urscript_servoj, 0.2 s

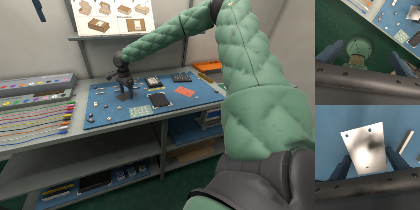R joints -52 135 36 102 113 -62 -57, 783 -354 24, 0 0 -100, 99 11 0, 83. L joints 125 25 -87 97 -57 102 -104, 640 -27 436, 0 0 -100, 0 -100 0, 110. Torso joints 485. Base. Camera 128 -58 459, 62 -51 -60, -64 -77 0
servoj([-0.9020, 2.3645, 0.6237, 1.7825, 1.9725, -1.0788, -1.0023]) # right
rq_move(63) # right
servoj([2.1753, 0.4396, -1.5255, 1.6974, -0.9891, 1.7783, -1.8069]) # left
rq_move(0) # left
set_torso([0.485])
set_base([0.000, 0.000, 0.0000])

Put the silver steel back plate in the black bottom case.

servoj([-0.8983, 2.3539, 0.6207, 1.7979, 1.9632, -1.0768, -1.0213]) # right
servoj([2.1761, 0.4393, -1.5251, 1.6971, -0.9886, 1.7788, -1.8065]) # left
set_base([0.000, 0.000, 0.0001])
